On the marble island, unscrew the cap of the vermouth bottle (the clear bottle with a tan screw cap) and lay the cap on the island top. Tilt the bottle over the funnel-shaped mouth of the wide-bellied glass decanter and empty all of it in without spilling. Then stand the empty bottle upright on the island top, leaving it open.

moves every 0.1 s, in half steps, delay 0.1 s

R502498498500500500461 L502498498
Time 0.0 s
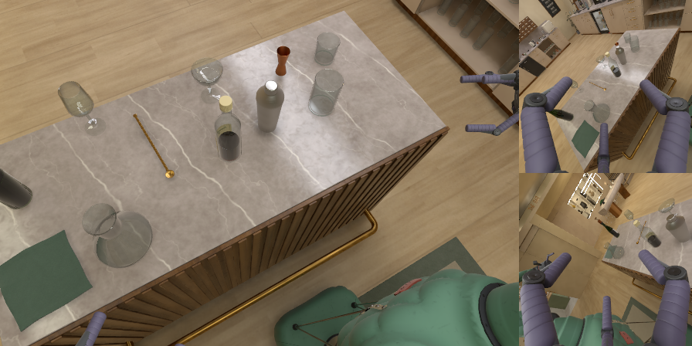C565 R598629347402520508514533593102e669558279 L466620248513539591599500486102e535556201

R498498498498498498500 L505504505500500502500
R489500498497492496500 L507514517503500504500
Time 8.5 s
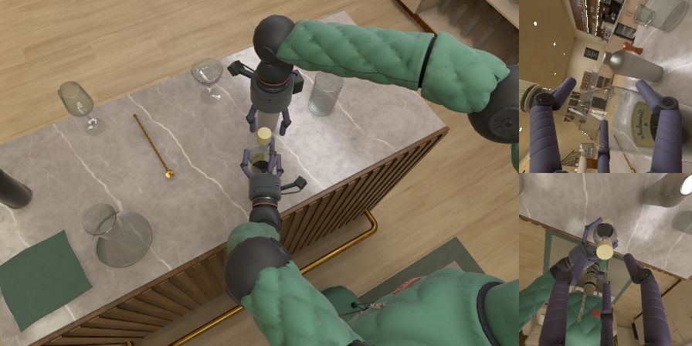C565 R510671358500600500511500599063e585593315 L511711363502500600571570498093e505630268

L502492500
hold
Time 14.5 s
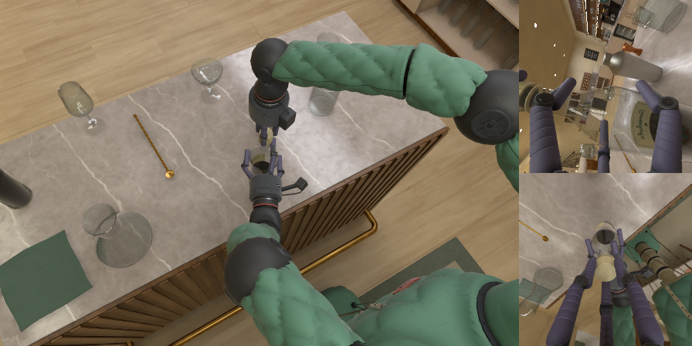C565 R509684359501600499592500539032e583598317 L511711363502501600570571498093e505630268

R506472497500486502500
R504454497
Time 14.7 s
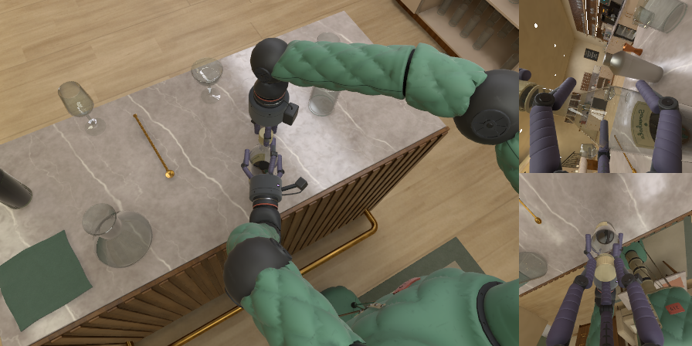C565 R509683358501600499583500556032e584597317 L511711363502500600570571498093e505630268

R504446499
R504448499
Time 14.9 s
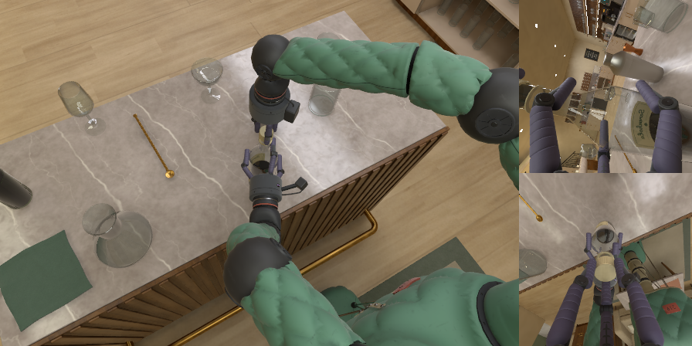C565 R509680358500600500582500557032e584596317 L511711363502500600570571498093e505630268

R504464499
hold
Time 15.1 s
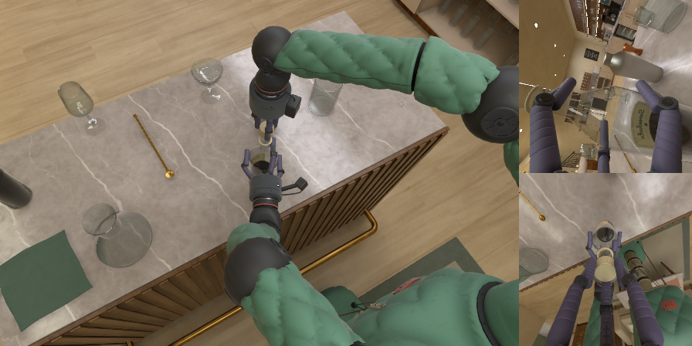C565 R509676358500600500582500557032e585594316 L511711363502500600571571498093e505630268

R504492497
hold
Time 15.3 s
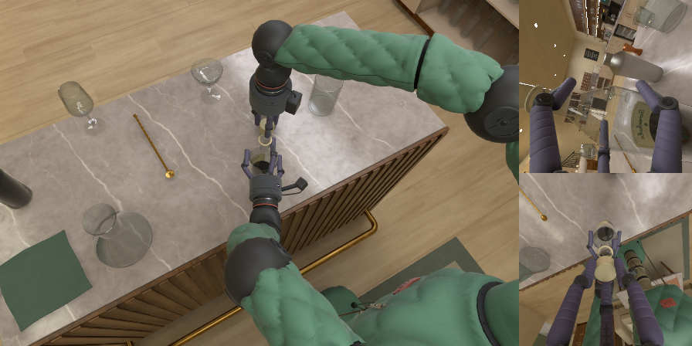C565 R509674359500600500582500557032e585594316 L511711363502500600570571498093e505630268

hold
R512496500500506500500
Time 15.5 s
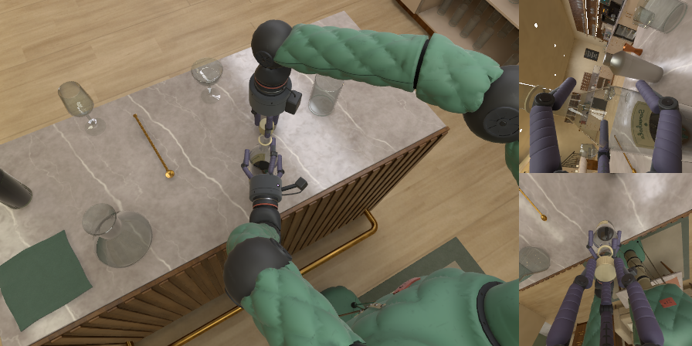C565 R509674359500600500582500557032e585594316 L511711363502501600571571498093e505630268

R519496505500512500500
R535498512500524500500
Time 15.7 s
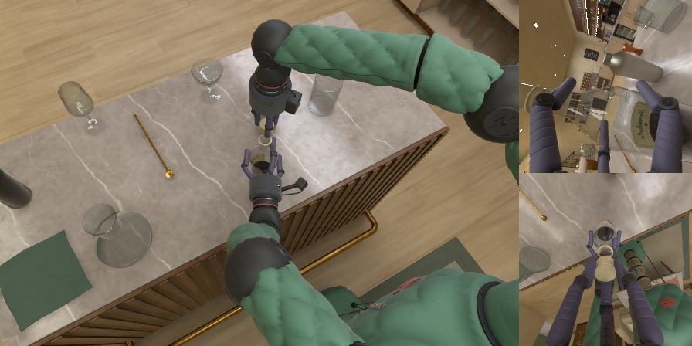C565 R510674359500600500583500555032e585593316 L511711363502500600571571498093e505630268

R546502518500534500500
R555504522500544500500
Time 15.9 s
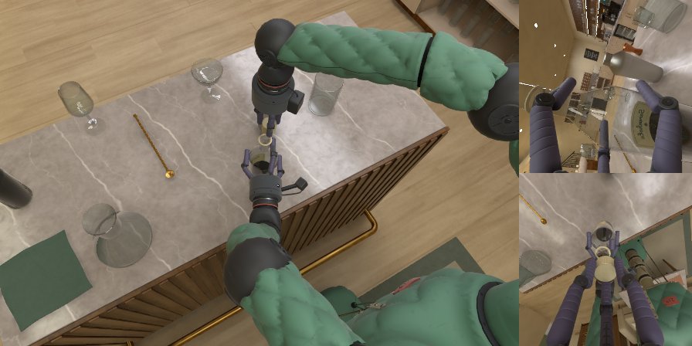C565 R511674359500600500586500551032e586593317 L511711363503500600570571498093e505630268

R555506522500548500500
R555510522500548500500
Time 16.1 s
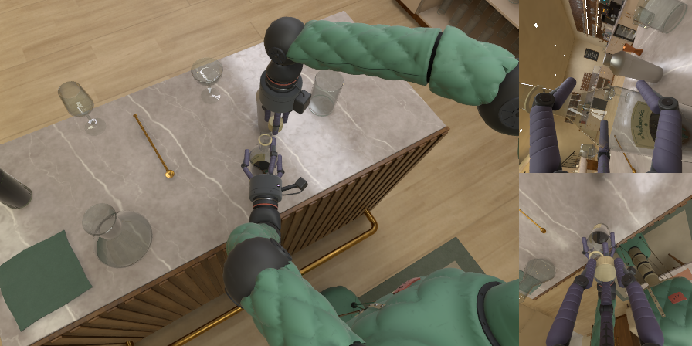C565 R517674362500600500593500536032e591590318 L511711363503500600570571498093e505630268

R555516520500548500500
R553518521502548500500
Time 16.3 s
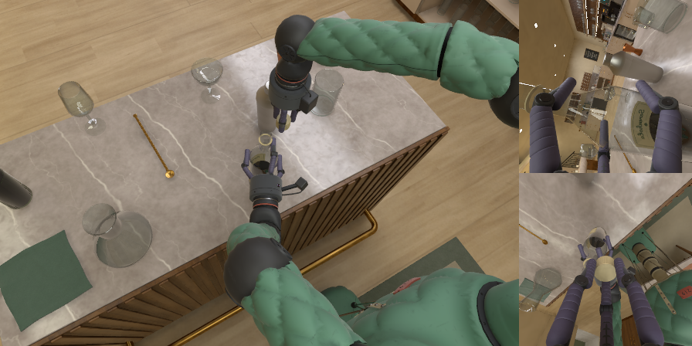C565 R520675364500600499597500526032e593590319 L511711363503500600570571498093e505630268

R551520521502548500500
R550524519500548500500
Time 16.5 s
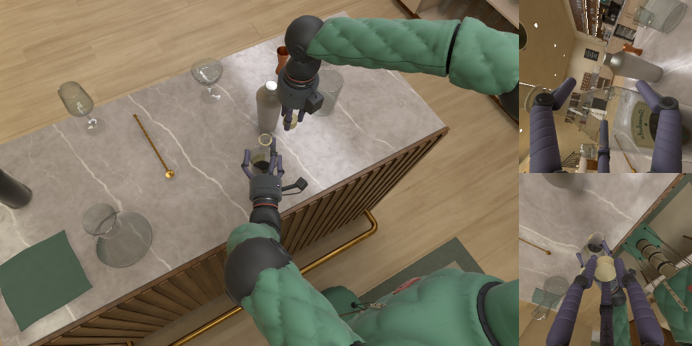C565 R525677366500600500599500511032e596589320 L511711363503500600570571498093e505630268

R548528519500548500500
R548534518500548500500
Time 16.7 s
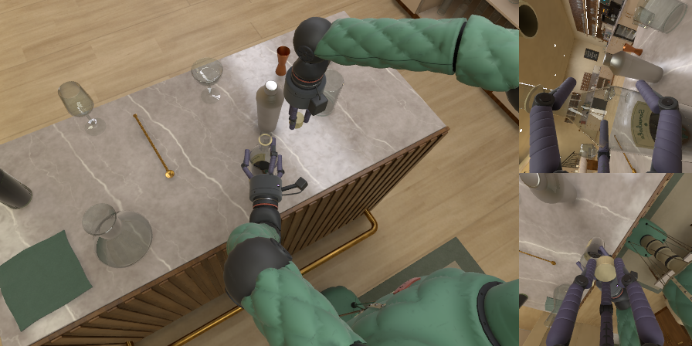C565 R530680368500600500600500493032e599588322 L511711363503500600570571498093e505630268

R546536518500548500500
R542540517500548500500
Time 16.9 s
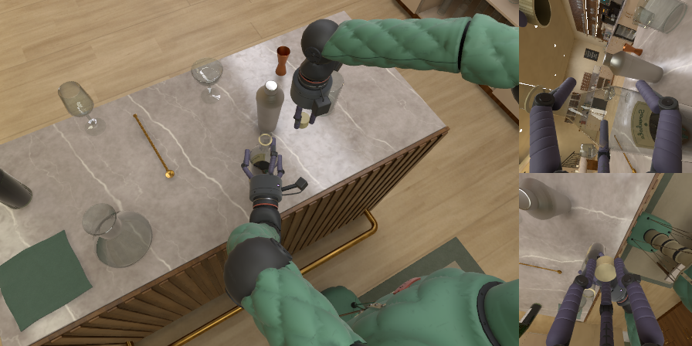C565 R534684370500600500598500478032e601589324 L511711363503501600570571498093e505630268

R542542517500548500500 L502492498500498500500
R539548515502548500500 L494490491500498498500
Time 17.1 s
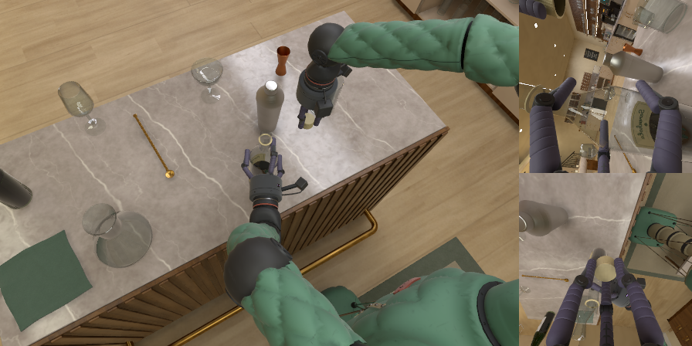C565 R537687371500600499593500464032e603590325 L511711363502501600570571498093e505630268

R537550515502548500500 L483488483501500492500
R535554512502548500500 L461484467501500484500
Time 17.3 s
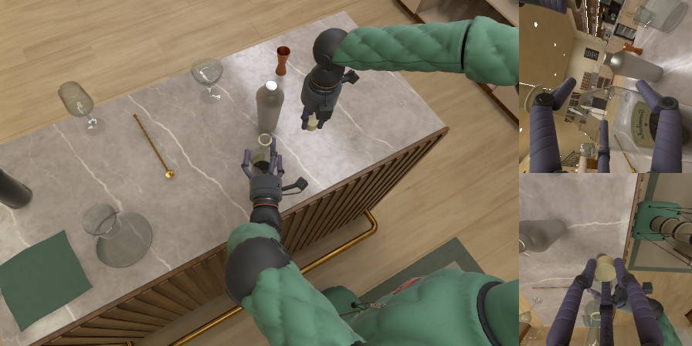C565 R540692373500600500587500451032e604591327 L511711363502501600571570498093e504629267

R532560510500548500500 L440478452502500475500
R532566510500546500500e502532530 L421476437500498469500
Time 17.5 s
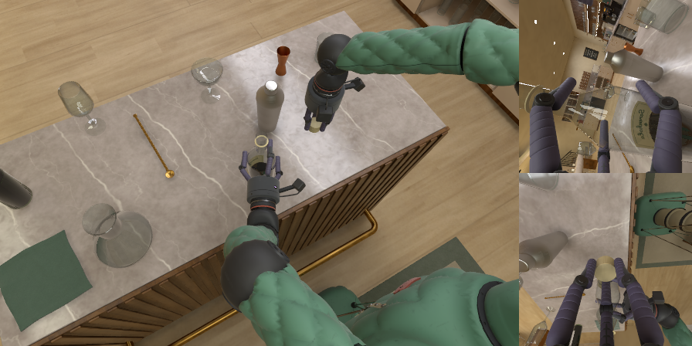C565 R543697374500600500579500438032e605593328 L507710360502500600575566498093e501628264

R532576510500540500500 L410476429500500465500
R533594512502530500500 L406478424500500465500
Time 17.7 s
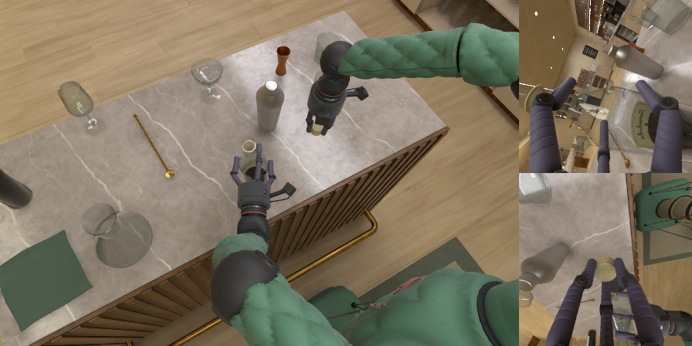C565 R546703376500600500569499428032e605596331 L500708354502500600582558498093e497626258

R531610513502520502500 L405478424500500465500
R528624511 L404480422500498465500
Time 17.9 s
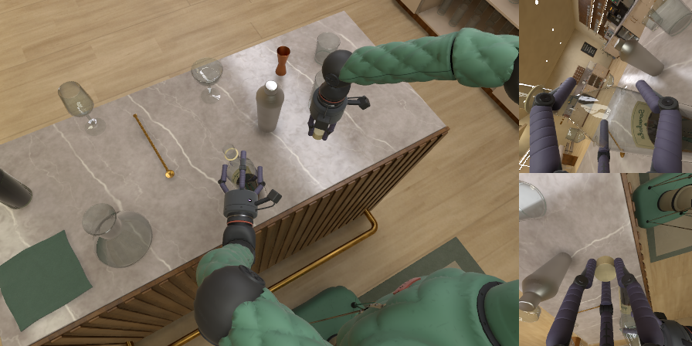C565 R548712377501600500563499422032e605601334 L491707348502501600587548498093e492625252

R526630509 L404484422502498465500
R520632507 L404486422502498465500
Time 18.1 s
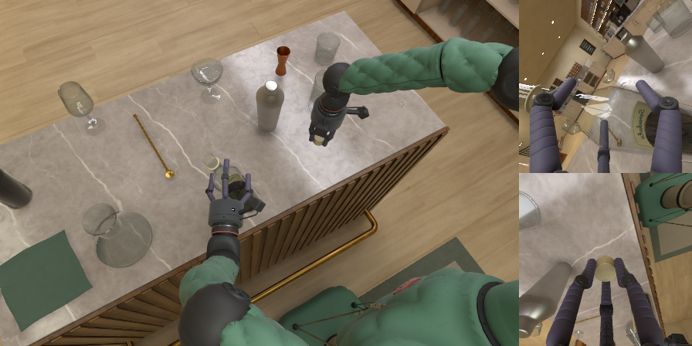C565 R550720378500600500561500420032e605604336 L485706343502501600591541498093e491624249

R515632503 L403488425501498463500
R511616502 L401490425501498461500
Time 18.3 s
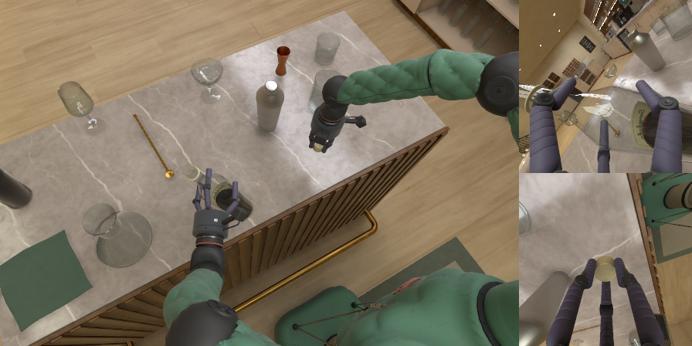C565 R552732378500600500560500420032e604612338 L476705336502500600595531498093e487624244

R508598501 L401492427501498459500
R506570499 L404494432500498457500
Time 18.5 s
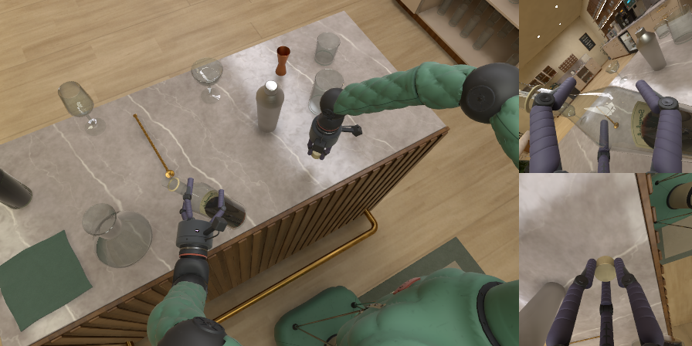C565 R553746379500600500560500420032e602624341 L465705328502500600598517498093e483624236

R504550497 L409496440500498455500
R504530499 L420500452500498457500
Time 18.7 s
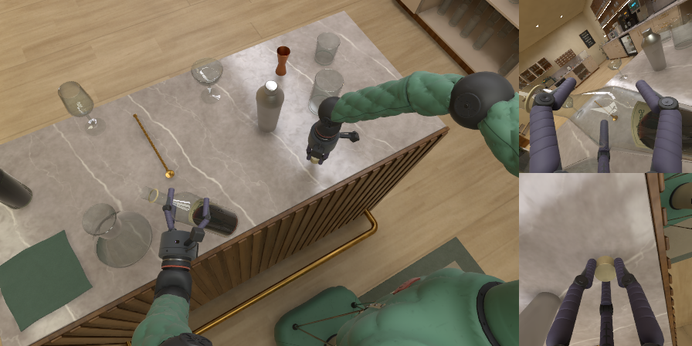C565 R553752379500600500560500420032e601628341 L456705322502500600600505498093e480625232

R504518499500500500500 L435502465501498461500
R504508499 L456502480500498469500
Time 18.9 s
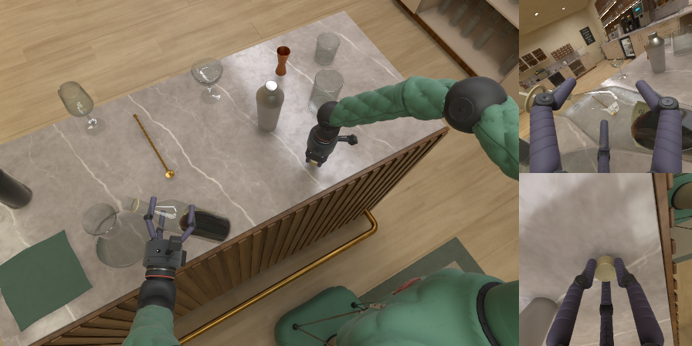C565 R553755379500600500561500420032e601629342 L451705319502500600600495498093e479626231

R504502499500500500531 L473498489500498478500
L489496494499498486500
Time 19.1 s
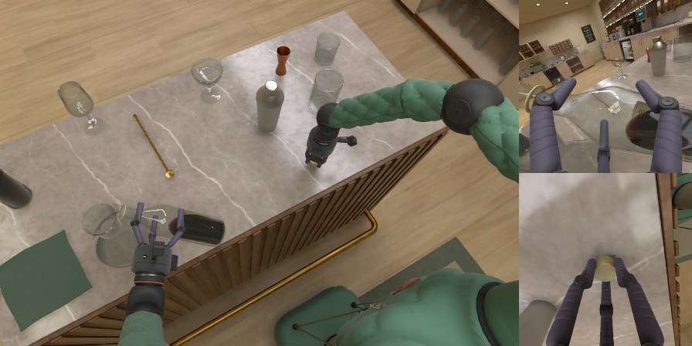C565 R553756379500600500560500420032e601631342 L445706317502500600599483498093e477629230

hold
hold
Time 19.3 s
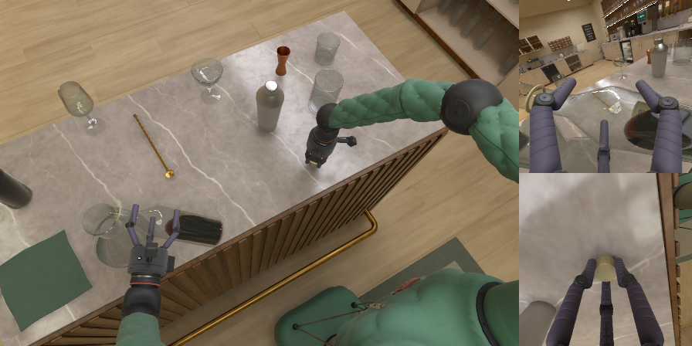C565 R553756379500600500560500420032e601631342 L444706316501500600598481499093e477629230

L504494499499500494500
hold
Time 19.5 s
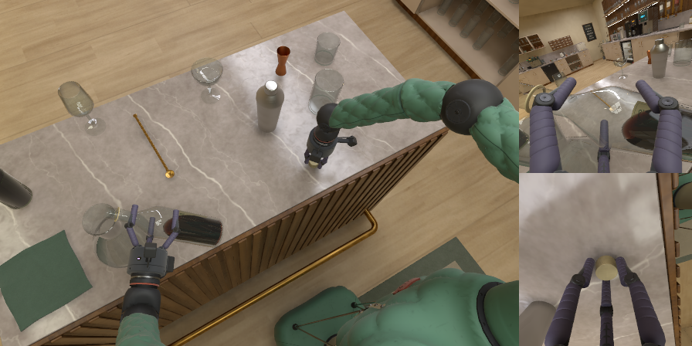C565 R553756379500600500560500420046e601631342 L444706316501500600598480499093e477629230

hold
hold
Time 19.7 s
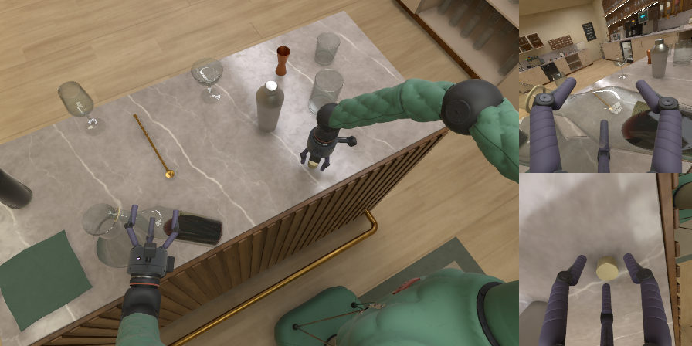C565 R553756379500600500560500420063e601631342 L444706316501500600598479499093e477629230

L504492499501500496500
hold
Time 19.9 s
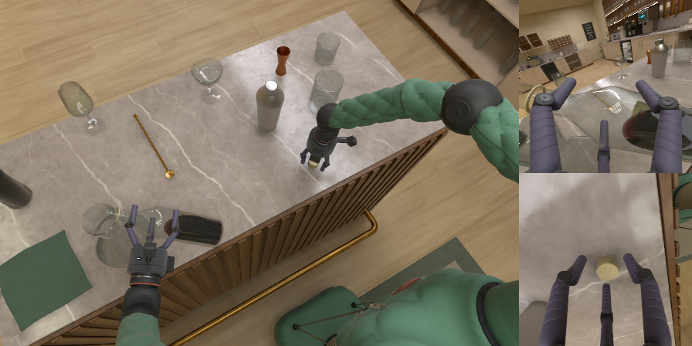C565 R553756379500600500561500420063e601631342 L444706316501500600598479499093e477629230

hold
L504492497499500496500
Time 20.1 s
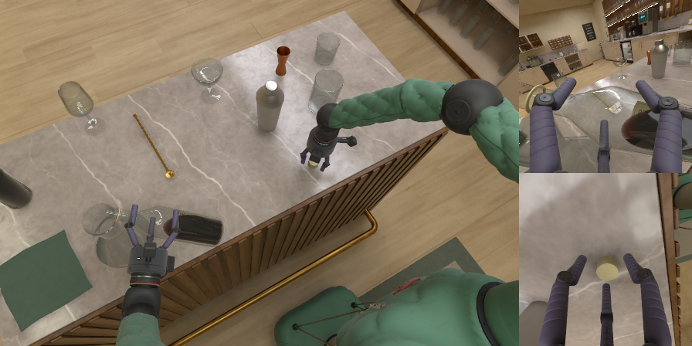C565 R553756379500600500560500420063e601631342 L444706316501500600598479499093e477629230

hold
R502496500
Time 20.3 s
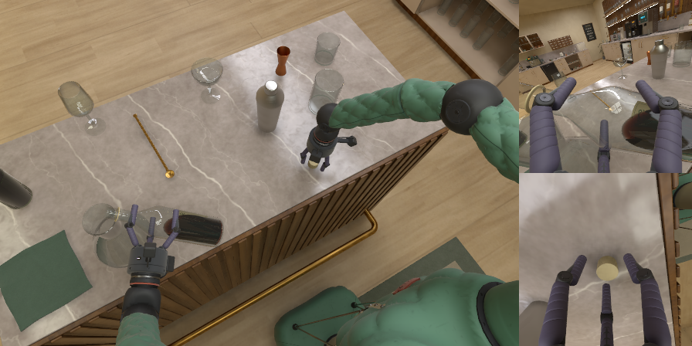C565 R553756379500600500560500420063e601631342 L444706316501500600598479499093e477629230

hold
hold
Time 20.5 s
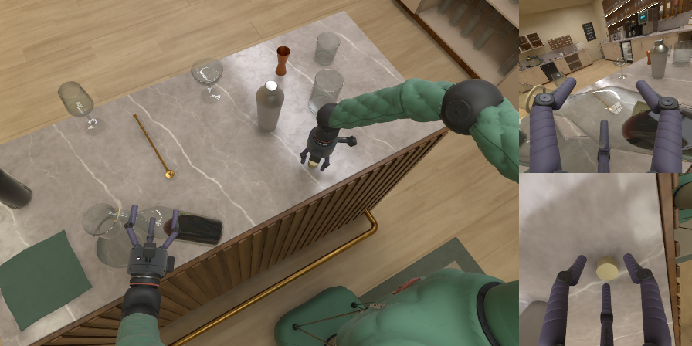C565 R553756379500600500560500420063e601631342 L444706316501500600598479499093e477629230

R502496498
hold
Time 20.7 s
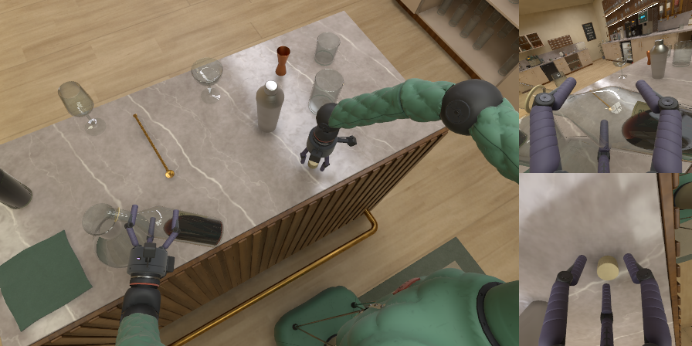C565 R553756379500600500560500420063e601631342 L444706316501500600598479499093e477629230

hold
hold
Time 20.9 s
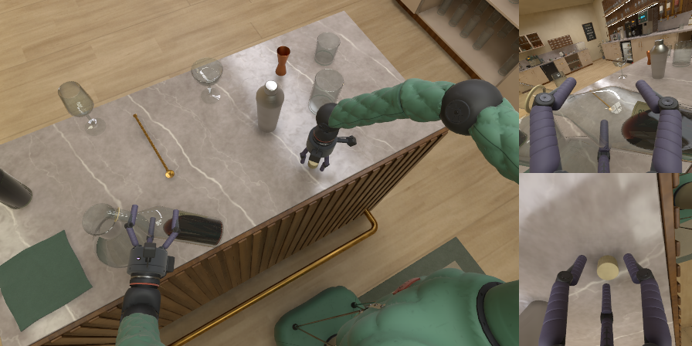C565 R552756379500600500561500420063e601631342 L444706316501500600598479499093e477629230

R504488499 L504492499500500490500
R504476499 L506488499499500484500
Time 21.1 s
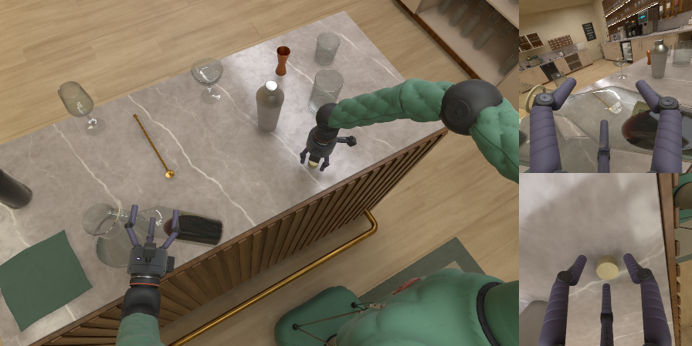C565 R552756379500600500561500420063e601631342 L444706316501500600598479499093e477629230

R504450499500504502500 L506484501499500472500
R507428497503508506500 L508480501499500462500
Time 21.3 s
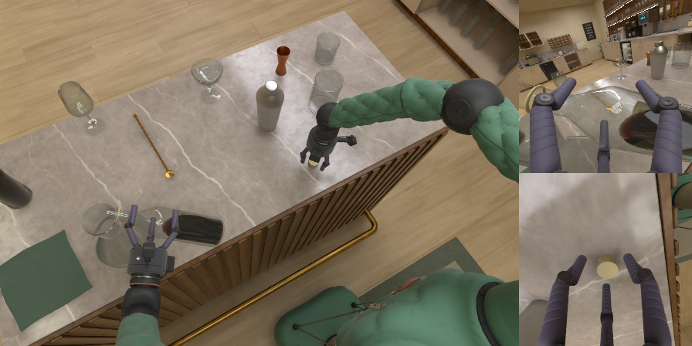C565 R552754379500600500560500420063e601628341 L444706316501500600597474499093e477628229

R513400494508514509500 L506476499500500455500
R522384488512518512500 L504474499501500453500
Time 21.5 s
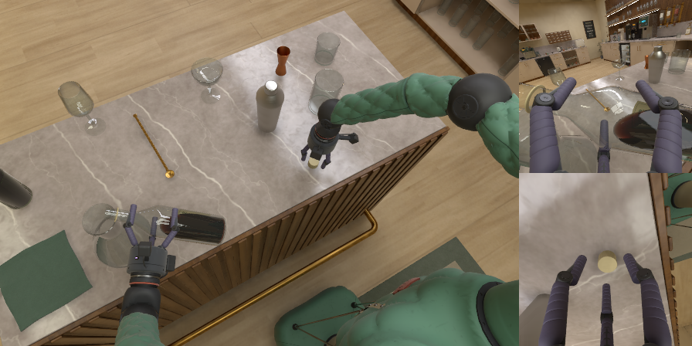C565 R553748379498600502558502419063e604620341 L444705316501500600593463499093e477627229

R535376481515522515500 L502472500499500453500
R548376475515526517500 L500474500499502453500
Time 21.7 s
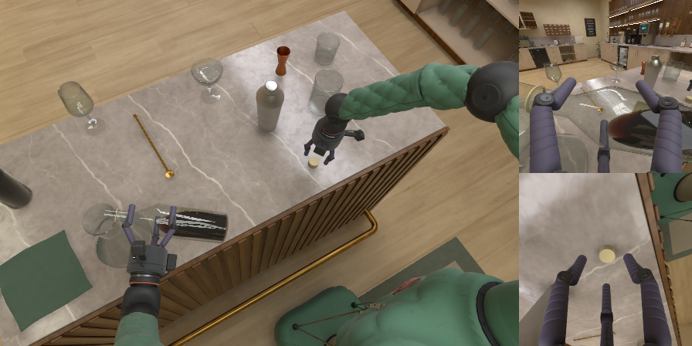C565 R554740378496600505555506416063e606615339 L444703316501500600589454499093e477626229

R565384466515526517500 L500474500499500460500
R576390461513526518500 L498476498500500467500
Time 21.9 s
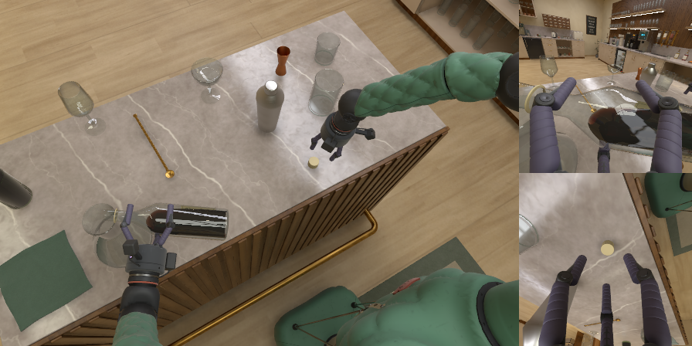C565 R557729376491599510548513413063e612603336 L444702316502500600582442499093e477625229

R587402455513524516500 L502482500500500478500
R589414455511522514500 L502486500499500486500
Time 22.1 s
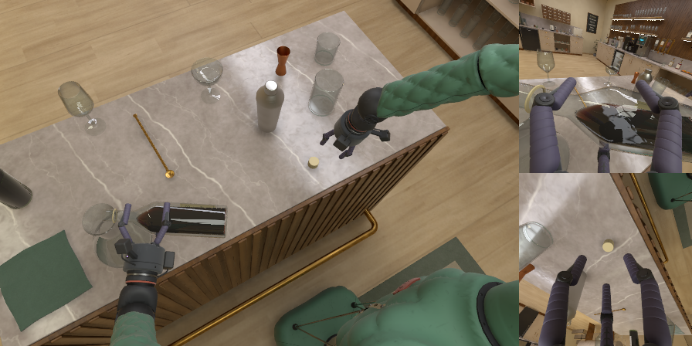C565 R563720373487598516540520410063e620593331 L444700316502500600575434499093e477623229

R576436459510516510500 L502490500498500490500
R557454469505512507500 L502490498
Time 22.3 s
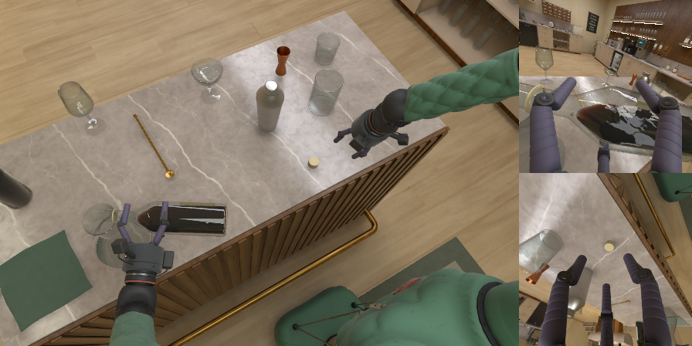C565 R571712369484596521532525409063e628585325 L444699316502500600573431498093e477623229

R535476481503506504500 L502488498501500492500
L502488500501500492500
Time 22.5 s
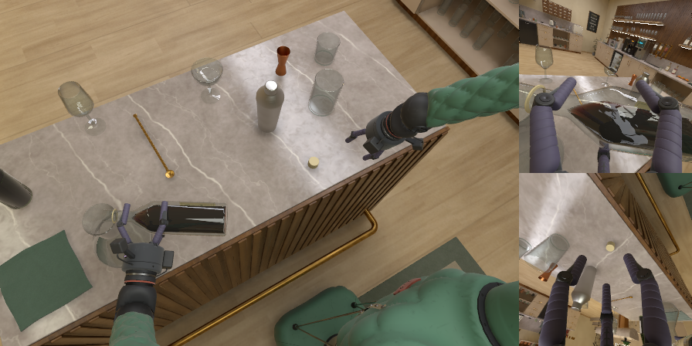C565 R576707366482595524528529408063e634581320 L443699316502500600571430499093e477623229

R507496497 L500488500500500490500
hold
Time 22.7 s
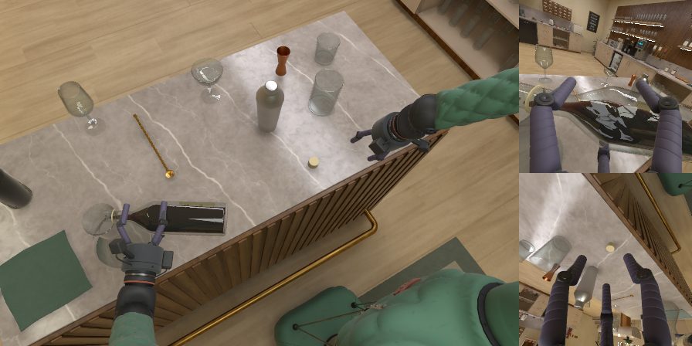C565 R578706365481595525527529408063e636580319 L443699316502500600570429498093e477623229

L502488500501500492500
L504488497501500492500
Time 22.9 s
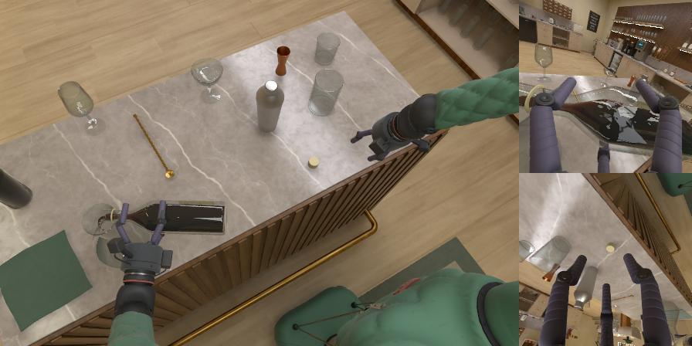C565 R578706365482595525527529408063e636580319 L443698317502500600569428499093e477622229

L504488497500500490500
L502488500
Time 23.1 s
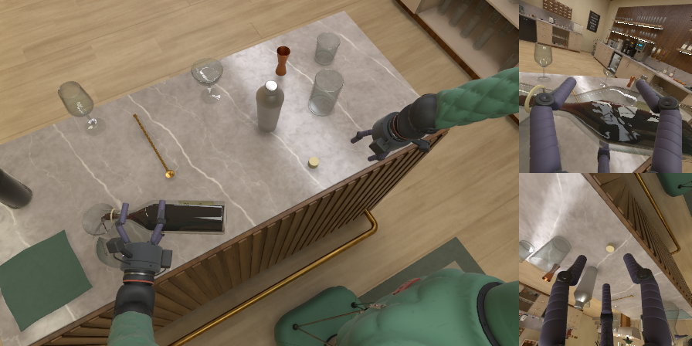C565 R578706365482595525527529408063e636580319 L443698316502500600568427498093e477622229

L502490500499500492500
L502488500499500492500
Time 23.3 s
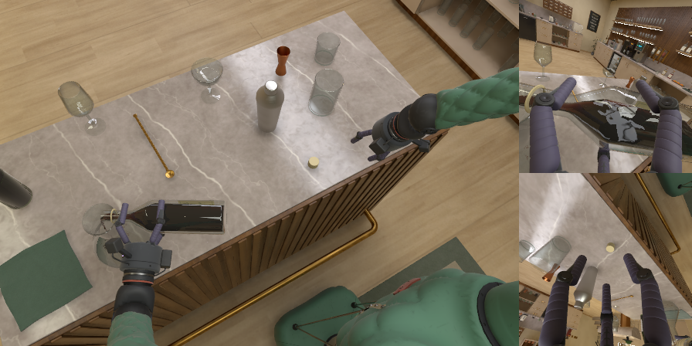C565 R578706365482595525527529408063e636580319 L443698316502500600567425498093e477622229

L504488499500500490500
L504488499
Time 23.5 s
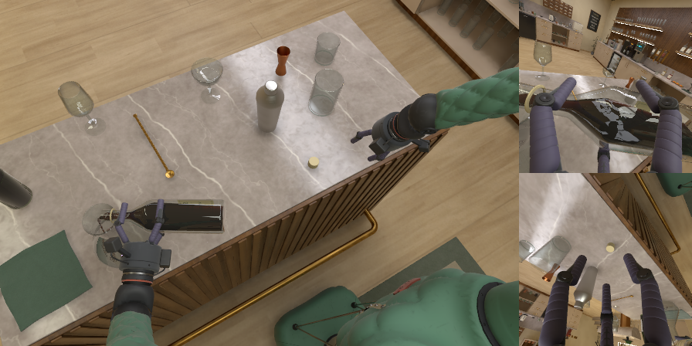C565 R578706365482595525527529408063e636580319 L443697317502500600566425499093e477621229

L504490499501500492500
R504498499 L502490498499500492500
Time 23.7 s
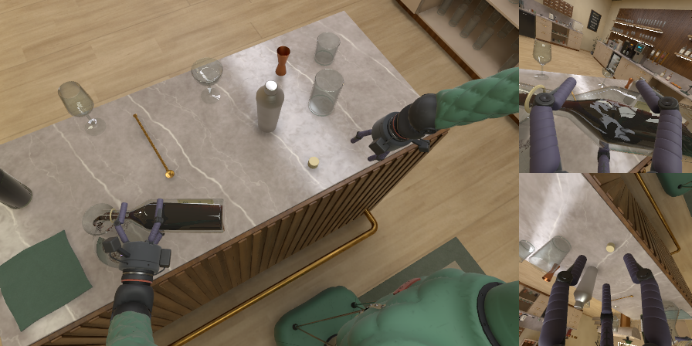C565 R578706365482595525527529408063e636580319 L443697317502500600564423499093e477621229

L502488498498500490500
L502488498
